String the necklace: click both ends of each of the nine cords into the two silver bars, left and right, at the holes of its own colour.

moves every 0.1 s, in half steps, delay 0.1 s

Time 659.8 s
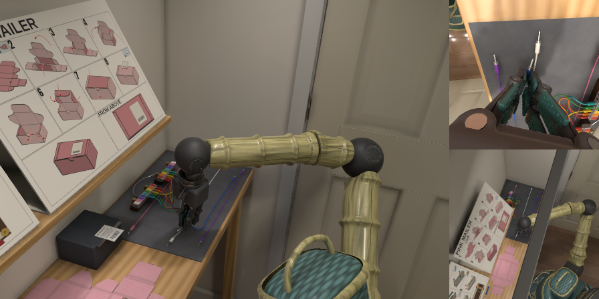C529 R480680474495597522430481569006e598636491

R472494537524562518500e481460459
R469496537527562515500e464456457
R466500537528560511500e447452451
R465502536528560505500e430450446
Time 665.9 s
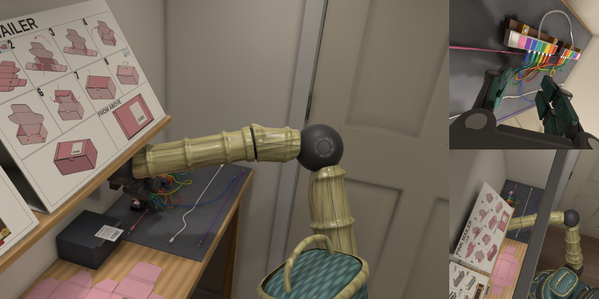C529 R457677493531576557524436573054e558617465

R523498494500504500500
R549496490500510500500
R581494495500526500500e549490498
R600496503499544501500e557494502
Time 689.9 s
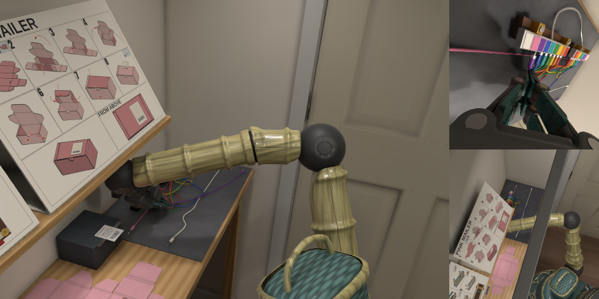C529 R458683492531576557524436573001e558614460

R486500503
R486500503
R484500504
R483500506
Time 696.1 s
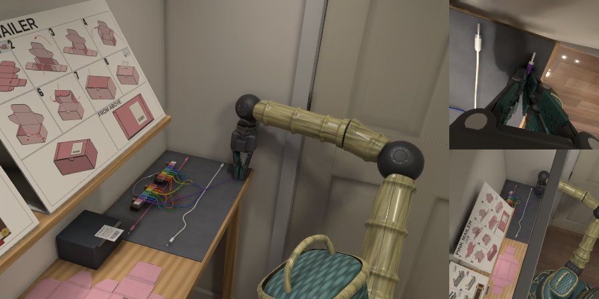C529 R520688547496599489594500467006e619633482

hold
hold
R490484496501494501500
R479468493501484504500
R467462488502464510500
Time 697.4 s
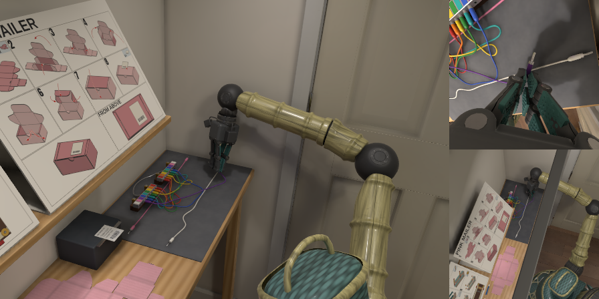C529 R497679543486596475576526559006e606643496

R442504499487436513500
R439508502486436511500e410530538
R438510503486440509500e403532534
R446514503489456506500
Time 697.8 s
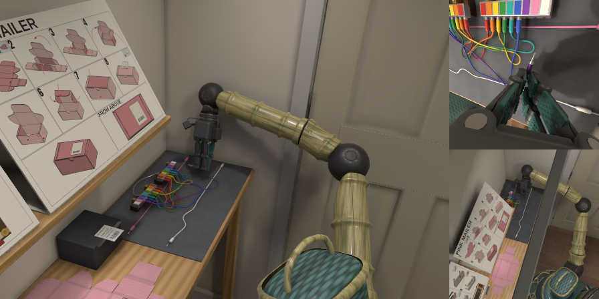C529 R486680543493592462544538582006e593648502

R458514503494472503500
R472508503499488501500
R477506503
R486502503500500500500
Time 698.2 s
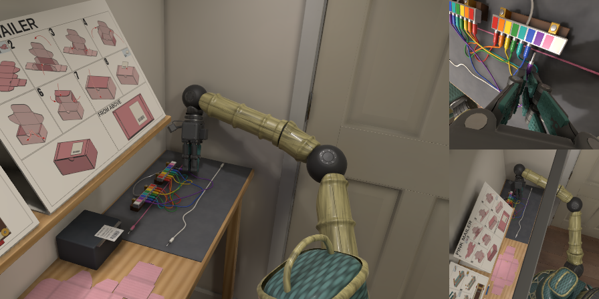C529 R477683544499590457528542586006e577651505

R487500504
R486500503
R487500502
hold
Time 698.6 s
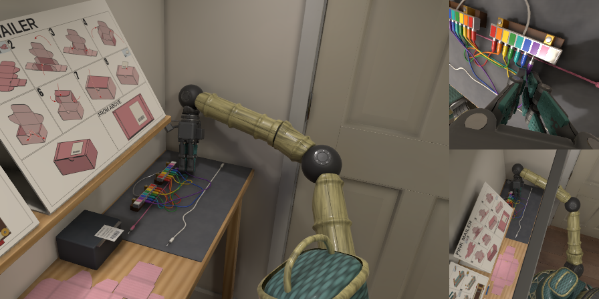C529 R475683545499590457528542586006e575652505

hold
hold
R497498500
R494498500
hold
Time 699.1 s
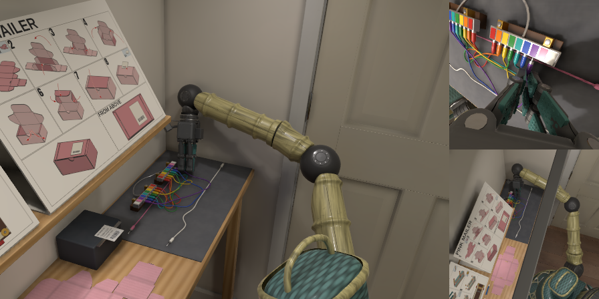C529 R474683546499590456528542586006e573652505

R497498500501500501510
R499498499501500501507
hold
hold
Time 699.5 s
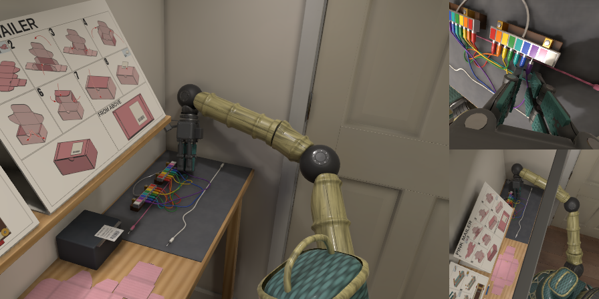C529 R474683546499590457527542587014e573651505

hold
R507500496
R515500493
R516500496
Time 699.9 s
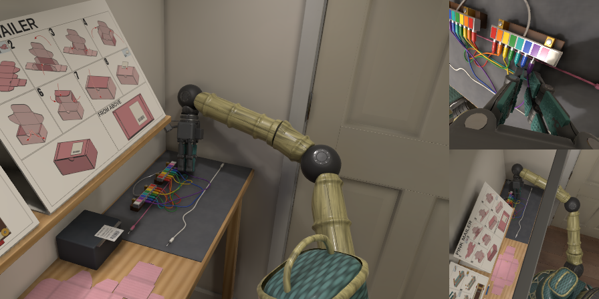C529 R475683545499590457527542587013e574651505

hold
hold
R499498499500500500487
hold
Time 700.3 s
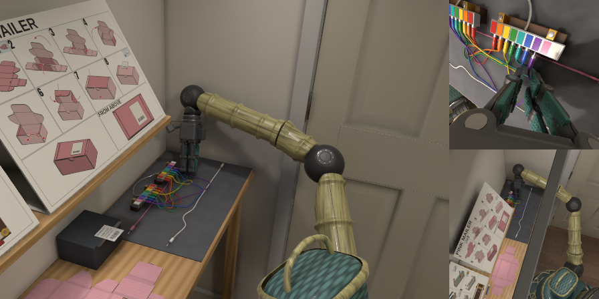C529 R476683545499590457527542587013e577651505

hold
hold
hold
R494500500
R489500503
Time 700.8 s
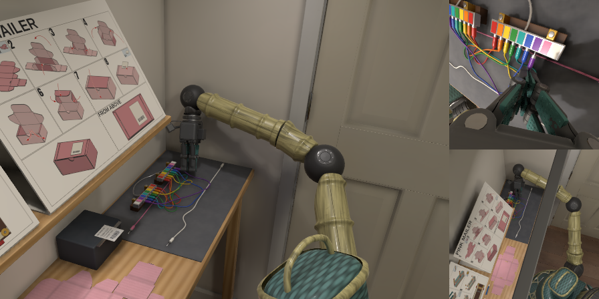C529 R476683545499590457527542587001e577651505

R486500503
R484498504
R483498503
R483500503
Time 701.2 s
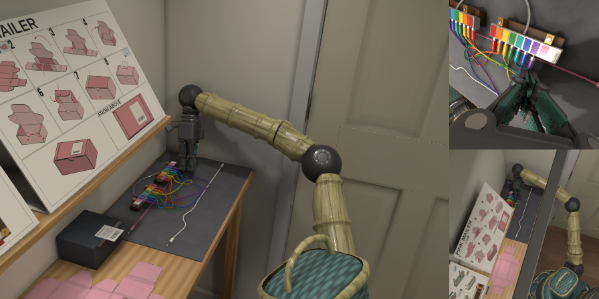C529 R475683545499590457528542587001e573651505

R486500503
hold
R486500503
hold
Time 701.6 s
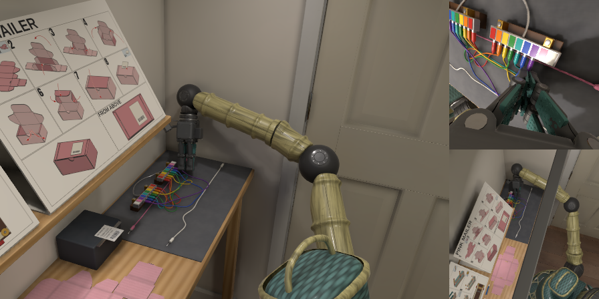C529 R474683546500590456528542587001e572651505

R487500502
R492500500
R499500499501502504515
R499500499
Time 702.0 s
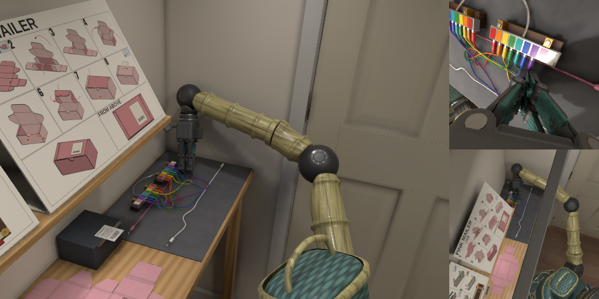C529 R474683545500590457528542587001e573651505

hold
hold
hold
R497500500
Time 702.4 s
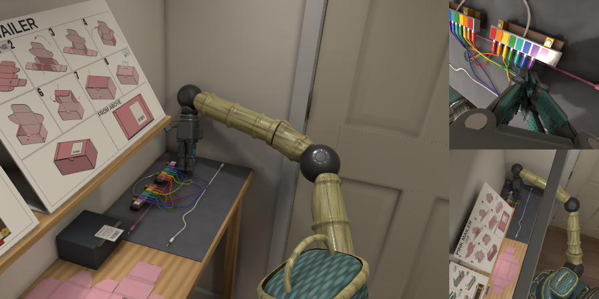C529 R474683545499590457527542587007e573651505

R500498500
R499486499
R500476497500500500533
R504468496e499496499
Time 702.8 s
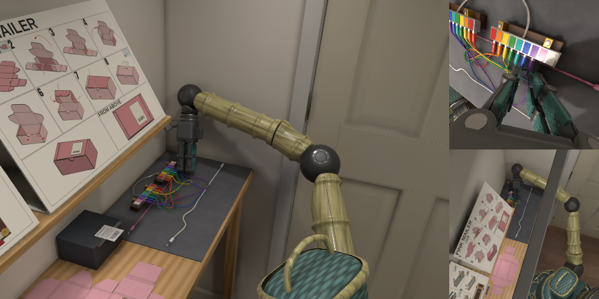C529 R474682546499590457527542587021e573651505

R508468497e501498499
R506480500e500498497
Re499498499
hold
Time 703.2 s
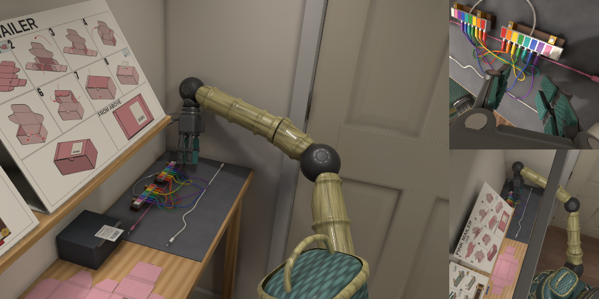C529 R475676545499590457528542587054e573650504

hold
hold
hold
R504496499503514500500
R507492499507528499500
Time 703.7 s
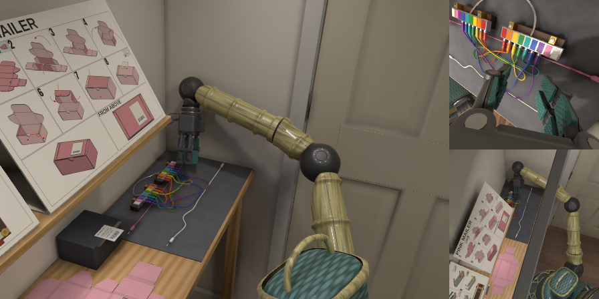C529 R475676545499590457528542587054e573650504

R509490503513544496500
R504494510515558493500
R502494516517564491500
R495496520518564490500e517468472
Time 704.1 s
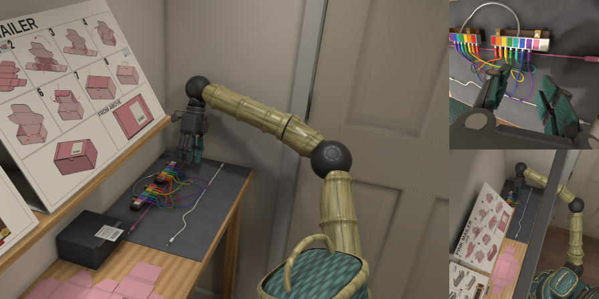C529 R477675547488594469560532573054e582642499

R489500523515564487500e500470472
R490502527514566486500e484468470
R488502527511564483500e470468471
R486502528508562483500e456472474
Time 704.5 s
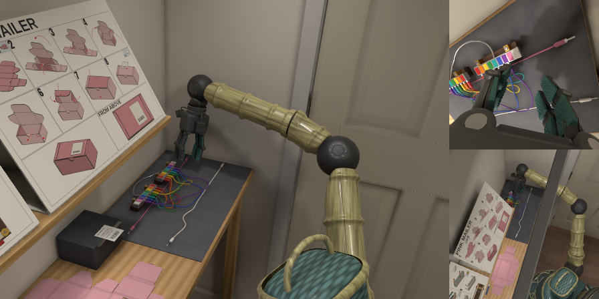C529 R475675552487598486591517538054e579636493

R482506533507564482500e443478475
R483508534507562482500e436488479
R486510528504548484500
R492510520503534489500
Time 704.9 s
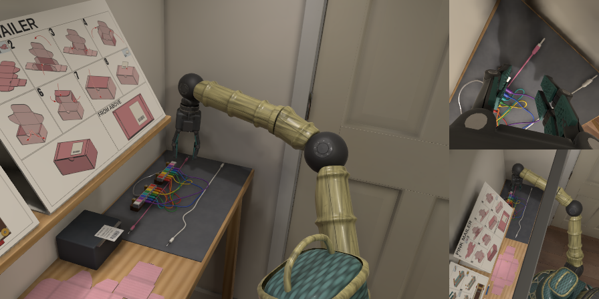C529 R472676559496600494600504493054e566633489

R496506510501518496500
R499500501501506499500
hold
hold
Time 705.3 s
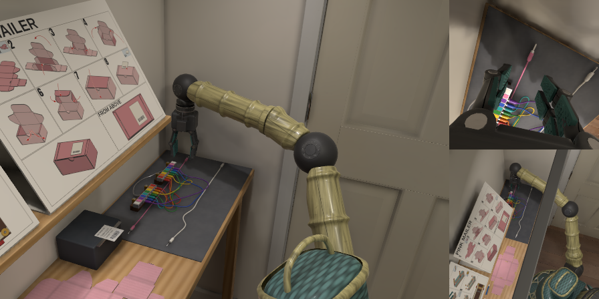C529 R471677561499600495598500481054e564633488

R499500499500500500460
hold
hold
R500498500
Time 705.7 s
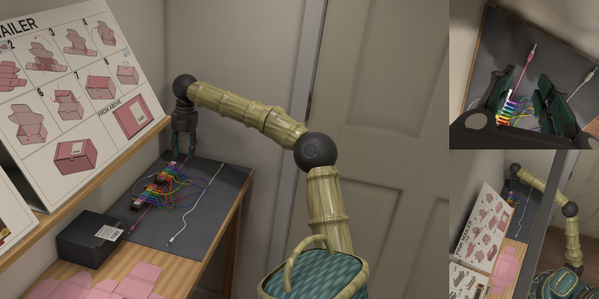C529 R471677561499600495598500481031e564633488

R500500503
R500512508500508500500
R500526514500514500500
R500534511500514500500
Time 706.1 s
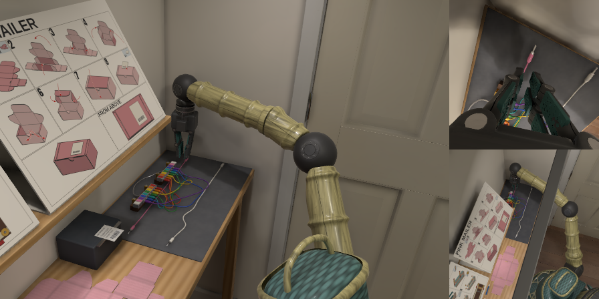C529 R471679563499600495597500478014e563634489

R500534506500508500500
R500528503500504500500
R500522500
R500516500
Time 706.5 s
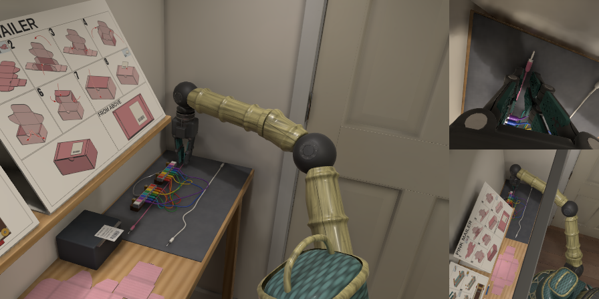C529 R471686564499600495596500472014e564635490

R500508500
R500504500
R499502499500500500486
hold
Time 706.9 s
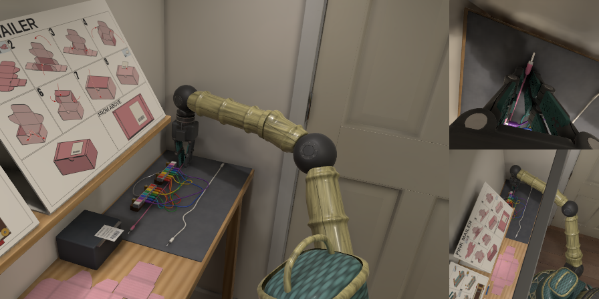C529 R471688564499600496596500472014e564635490

hold
hold
hold
hold
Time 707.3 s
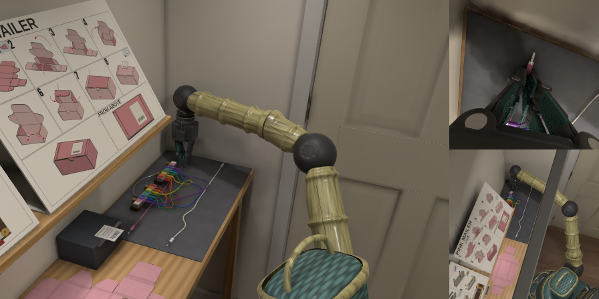C529 R471688564499600496596500472006e564635490

hold
hold
hold
R501484493500492503500e511500503
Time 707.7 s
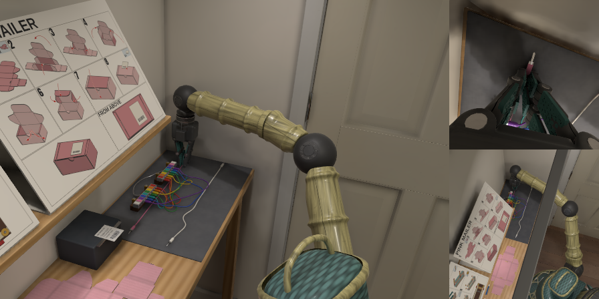C529 R471688564499600496596500472006e564635490

R507466484501484504500e523494500
R515462476502466510500
R519472469502448513500
R524480470500440514500
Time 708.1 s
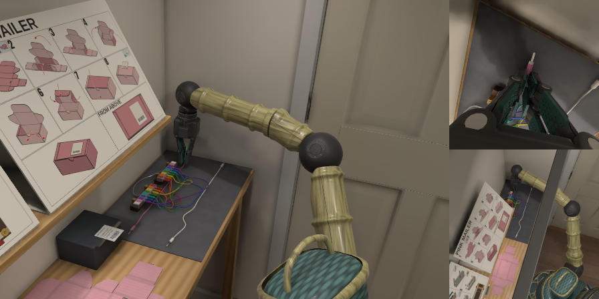C529 R472683561496600496599504486006e569634489

R522486469497438514500
R521490470496438516500e560524525
R521494473494440514500e551532531
R518498476492440514500
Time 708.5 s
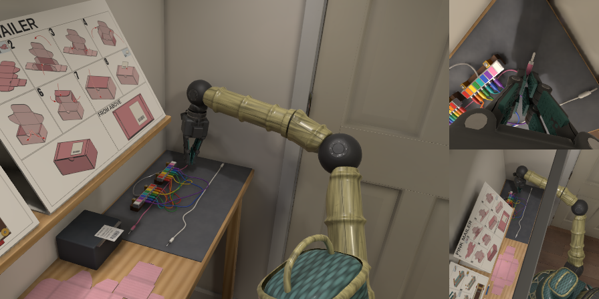C529 R478679554486599490592516537006e586637494

R514500477490438513500
R513502479489438511500
R510502482487440510500
R504506484489440509500
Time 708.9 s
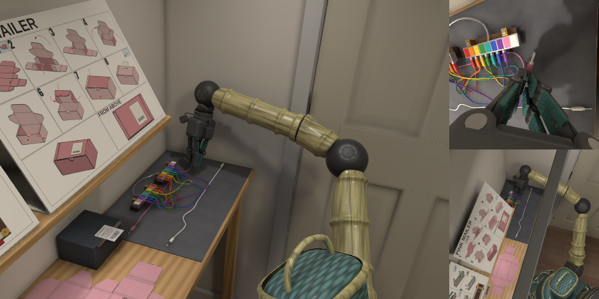C529 R481680549485596476563528572006e589644500

R498510487487442507500e478534529
R493514490490456504500e473530524
R489516497493472501500
R484508499497486500500
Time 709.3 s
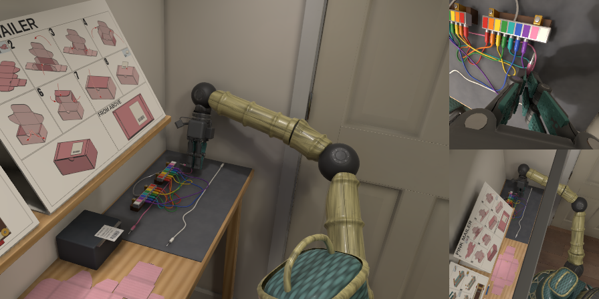C529 R481682547492593464532537587006e584650504

R482504502
R483502503
R486500503
R489498503
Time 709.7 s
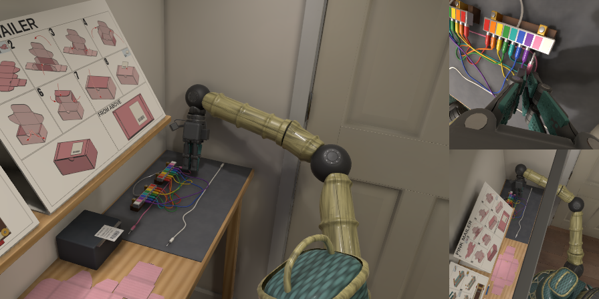C529 R477683547494593463528537588006e580650505

R489498503
hold
hold
hold
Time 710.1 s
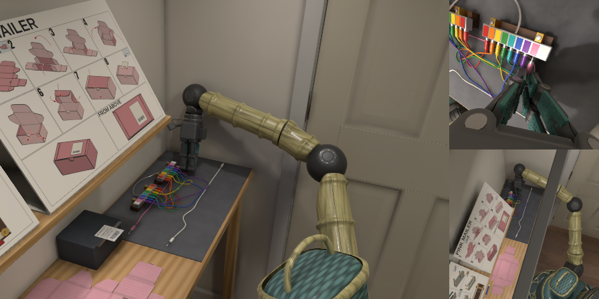C529 R476683548494593463528537588006e578650505

R496500501
R494500500
hold
R497498500501500501510
R497498500501500501506
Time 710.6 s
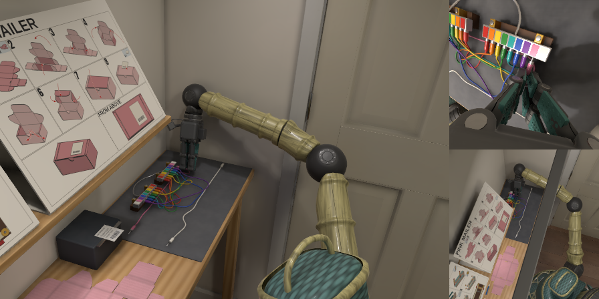C529 R475683548494593463528537588006e578650505

hold
hold
R499500499
R507500496
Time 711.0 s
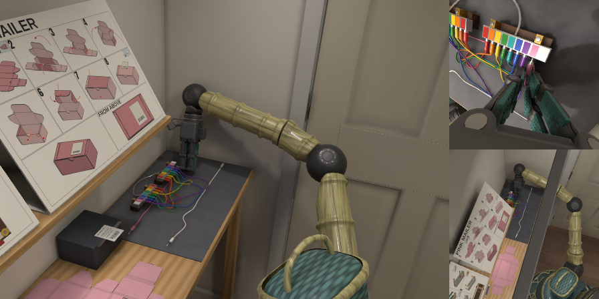C529 R475683548494593463528537589013e578650505

R515500493
R514500494
hold
hold
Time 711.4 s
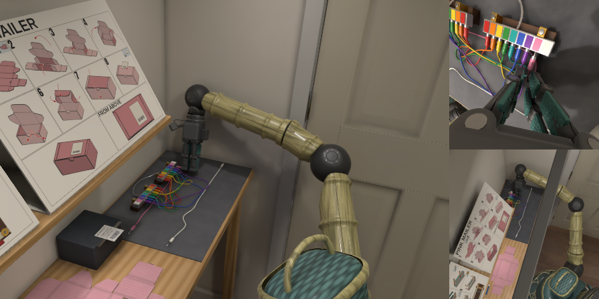C529 R477683547493593463528537589013e581650504

R501498499500500500487
hold
hold
hold
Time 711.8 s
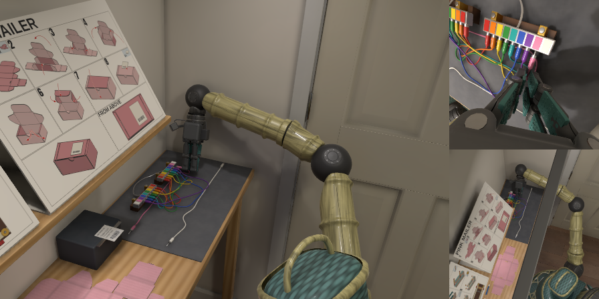C529 R478683547493593463528537589002e581650504

R497500500
R493500501
R489500503
R484498504
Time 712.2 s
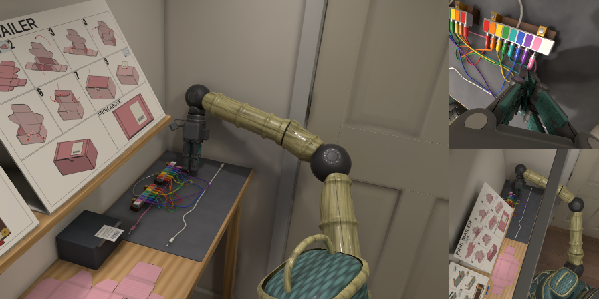C529 R477683547494593463528537589001e581650504

R483498503
R483500503
R480502503
R480502503
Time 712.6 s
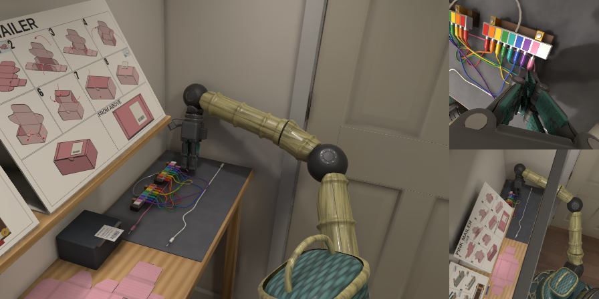C529 R476683548494593463528537588002e578650504

hold
hold
R492502500
R496502499500502503515
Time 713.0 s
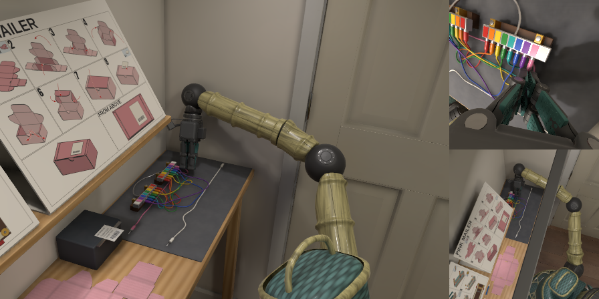C529 R475683548495593463528537588002e577650504

R497502497
R497502500
hold
R497498500
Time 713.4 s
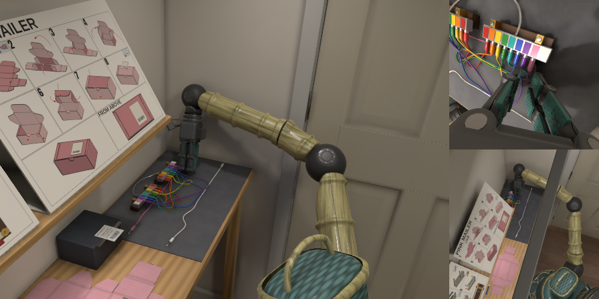C529 R475683548494593463528538588021e577650504

R499488499
R501476499501500501533
R503466497
R504468496
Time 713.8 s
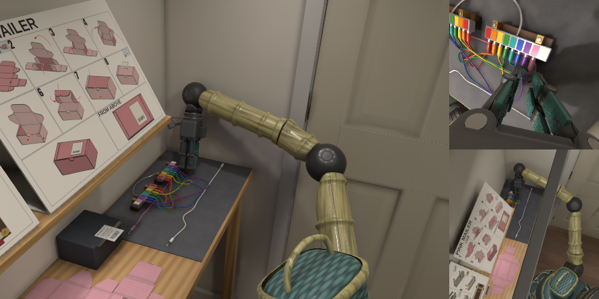C529 R475681548494593463528537588024e577649504

R504480496e501500501
hold
hold
hold
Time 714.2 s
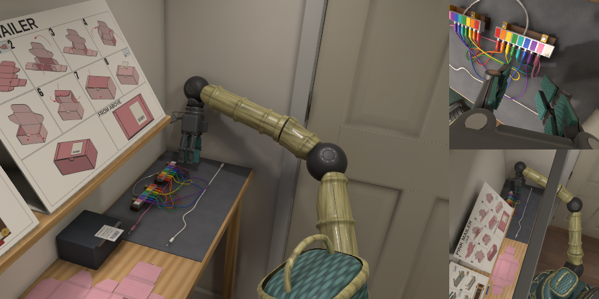C529 R476676548493593463528537588054e578649503

R500506503500500500460
R501514507
R501518504
R500516500500500500487
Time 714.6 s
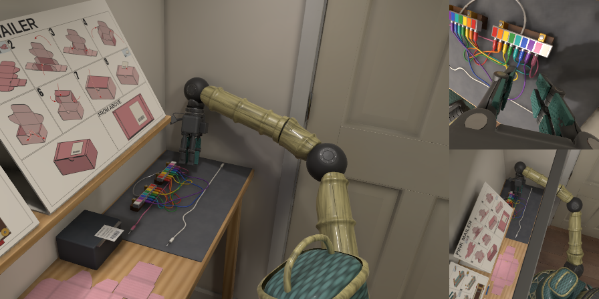C529 R477679549493593463528537588015e578650504

R500516497
R500518494
R499514493
R499506496
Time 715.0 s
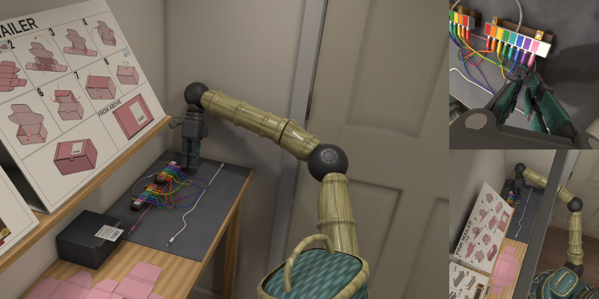C529 R477682548494593463528537588013e579650505

hold
hold
R499500499500500500487
hold
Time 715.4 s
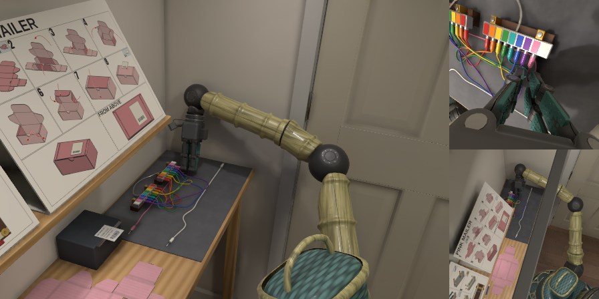C529 R476683548494593463528537588013e580650505

hold
hold
R497498500
R493498501
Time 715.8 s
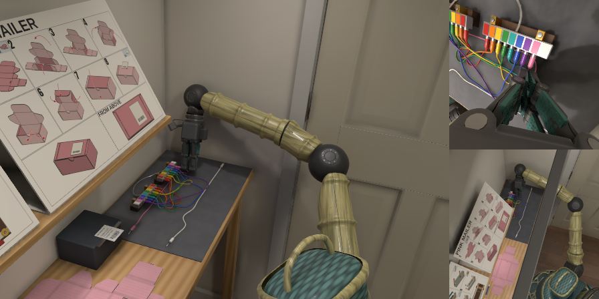C529 R476683548494593463528537588002e579650505

R490500502
R489500503
R489498503
R489498503
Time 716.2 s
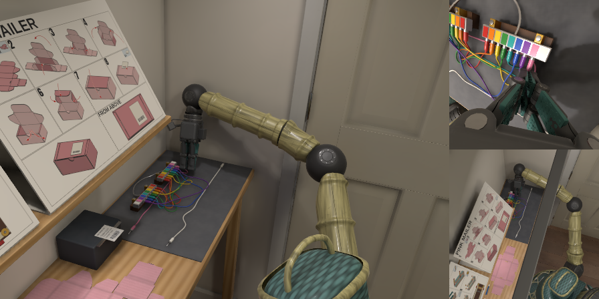C529 R475683548494593462528538588002e577651505

R486498503
hold
hold
R492500500
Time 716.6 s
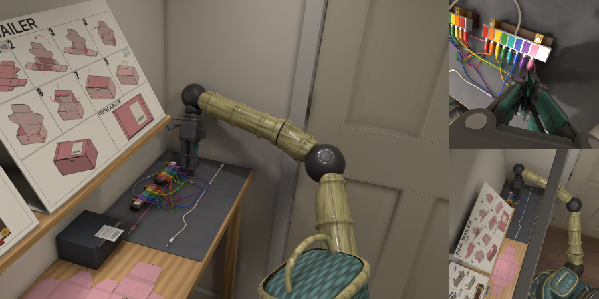C529 R475683548495592462528538588002e576650505

R496500499501502504515
R499498499
R497498500
hold
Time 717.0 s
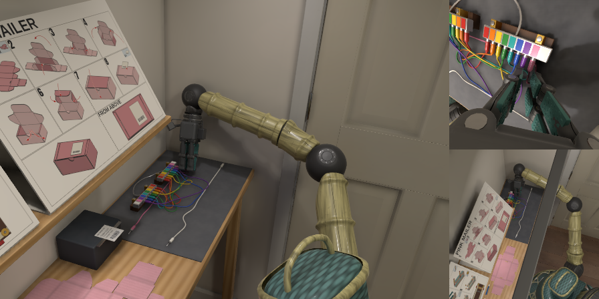C529 R475683548494593463528538588021e578650505

R497498500
R499488499
R500476497501500501533
R503468497
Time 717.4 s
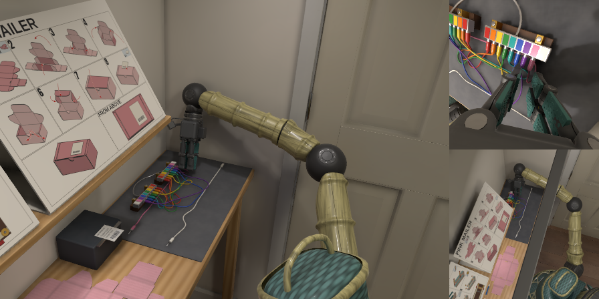C529 R475682548494593463528537588024e578650504

R506468497
R506480497
hold
hold
